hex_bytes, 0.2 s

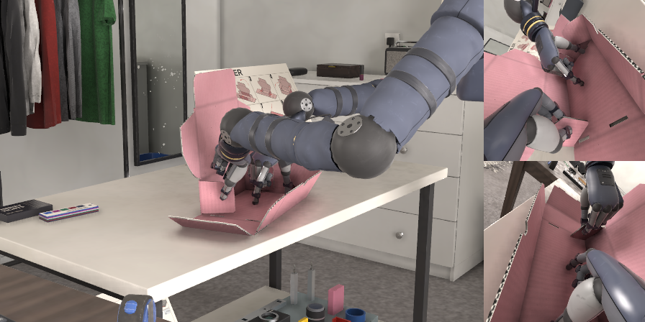R 65 399 1521, -3 100 -2, -69 -3 -72, 68, tips 14 -13 122, 13 95 124, 6 44 74, -10 40 66, -21 39 60. L -35 364 1405, -36 90 25, -24 17 -96, 0, tips 15 -42 122, 17 -53 124, 6 -45 63, -10 -43 56, -22 -42 51. Base. Camera 413, 0 21 98, 100 0 0

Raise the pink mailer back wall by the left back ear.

80080080080080080078E7FE80B7F48077EA7F78008008008008008008008008007FD7AD81775C7FA663FFF800800800800800800800800800800800800800800800800800800
